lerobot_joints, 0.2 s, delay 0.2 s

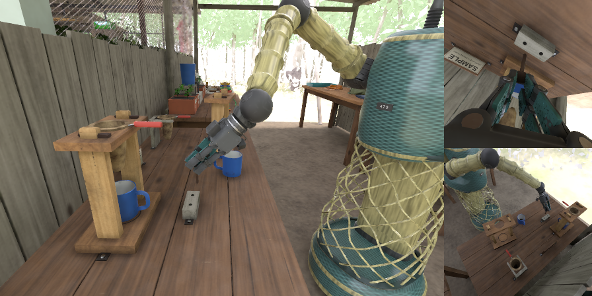R joints 118 0 33 78 83 49 -86, 991 -18 915, 63 -29 -72, 25 95 -16, 15. Torso joints 598. Base. Camera 1170 537 1187, -40 -84 -36, -91 42 2
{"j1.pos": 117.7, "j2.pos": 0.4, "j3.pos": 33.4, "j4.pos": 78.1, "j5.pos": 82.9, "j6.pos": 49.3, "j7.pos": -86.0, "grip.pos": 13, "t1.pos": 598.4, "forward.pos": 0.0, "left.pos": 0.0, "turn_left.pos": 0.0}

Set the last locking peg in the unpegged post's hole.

{"j1.pos": 123.3, "j2.pos": 2.5, "j3.pos": 31.8, "j4.pos": 87.1, "j5.pos": 83.3, "j6.pos": 48.6, "j7.pos": -100.6, "grip.pos": 7, "t1.pos": 598.3, "forward.pos": 0.1, "left.pos": 0.0, "turn_left.pos": 0.0}
